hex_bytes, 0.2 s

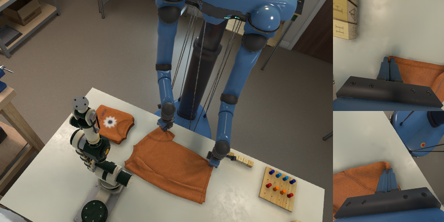R 111 1309 705, 0 100 0, 79 0 61, 3. L 381 1308 490, 1 100 0, -36 0 -93, 7. Base. Camera 2103, 8 84 54, 100 -9 0

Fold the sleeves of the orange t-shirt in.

82B85079D7EF7ED801FAE7FF7A77A88077ED80EEAC800800800
